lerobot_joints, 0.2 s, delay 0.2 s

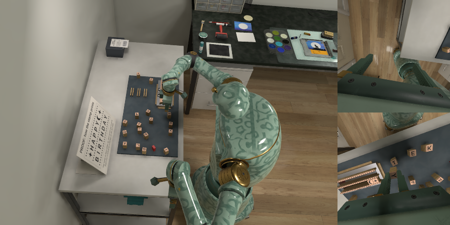R joints 91 50 -65 126 -139 136 24, 429 -207 924, 0 1 -100, 1 100 1, 19. L joints 132 77 -88 136 164 -133 111, 349 307 1011, 0 -1 -100, 0 -100 1, 110. Torso joints 208. Base. Camera 398 752 2165, 1 -59 -80, -99 -11 7
{"right_j1.pos": 91.3, "right_j2.pos": 50.3, "right_j3.pos": -64.8, "right_j4.pos": 126.1, "right_j5.pos": -138.8, "right_j6.pos": 135.7, "right_j7.pos": 24.0, "right_grip.pos": 17, "left_j1.pos": 131.7, "left_j2.pos": 76.9, "left_j3.pos": -87.5, "left_j4.pos": 135.5, "left_j5.pos": 164.3, "left_j6.pos": -132.6, "left_j7.pos": 111.2, "left_grip.pos": 100, "t1.pos": 207.5, "forward.pos": 0.0, "left.pos": 0.0, "turn_left.pos": 0.0}

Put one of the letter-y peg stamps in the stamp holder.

{"right_j1.pos": 87.8, "right_j2.pos": 59.9, "right_j3.pos": -60.2, "right_j4.pos": 121.5, "right_j5.pos": -139.8, "right_j6.pos": 135.8, "right_j7.pos": 58.1, "right_grip.pos": 0, "left_j1.pos": 132.0, "left_j2.pos": 76.8, "left_j3.pos": -87.5, "left_j4.pos": 135.5, "left_j5.pos": 164.8, "left_j6.pos": -132.9, "left_j7.pos": 111.6, "left_grip.pos": 100, "t1.pos": 206.3, "forward.pos": 0.0, "left.pos": 0.2, "turn_left.pos": 0.0}
